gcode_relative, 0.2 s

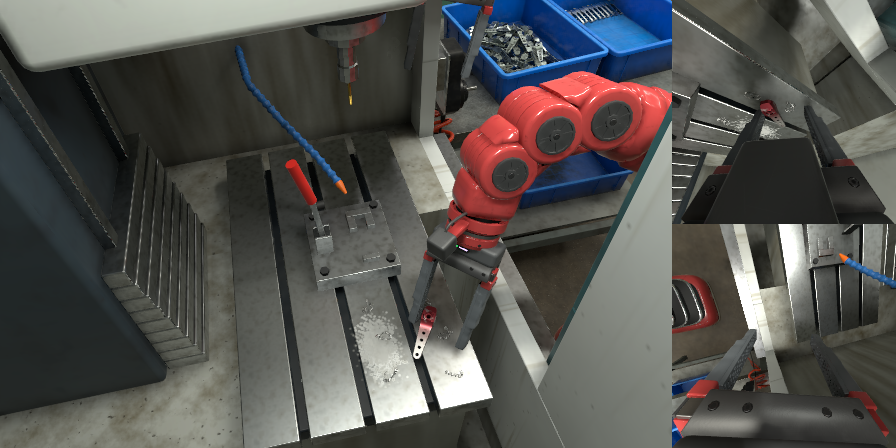R 683 -191 172, 24 15 -96, 94 -27 20, 80. L 787 168 17, 32 30 -90, -69 73 0, 59. Camera 932 490 619, -6 -66 -75, -98 18 -9

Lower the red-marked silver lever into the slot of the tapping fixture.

T1 G91 G1 X0.5 Y-0.1 Z-0.3
T2 G91 G1 X-4.1 Y-1.6 Z0.0 A-1.8 B2.0 C0.0 S43.9
